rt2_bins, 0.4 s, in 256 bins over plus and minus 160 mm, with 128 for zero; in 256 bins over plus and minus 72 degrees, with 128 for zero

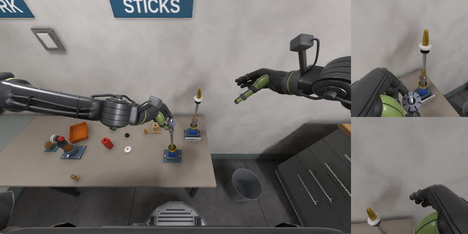R 461 -222 404, 23 63 -74, 94 -34 0, 96, tips 15 -12 123, 21 106 124, 4 106 125, -13 107 122, -28 104 102. L 400 16 286, -9 -53 -85, -99 15 1, 8, tips 15 -29 124, 15 -62 125, 7 -44 66, -10 -42 59, -21 -40 54. Base. Head 0 49. Camera 100 -1 674, 66 0 -75, 0 -100 0

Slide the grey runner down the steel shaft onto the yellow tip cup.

0 128 128 128 128 128 128 0 128 128 128 128 128 128 128 128 128 128 128 128 128 128 128 128 128 74 128 128 128 255 128 128 128 128 128 128 128 128 128 128 128 128 128 128 128 128 128 128 128 128
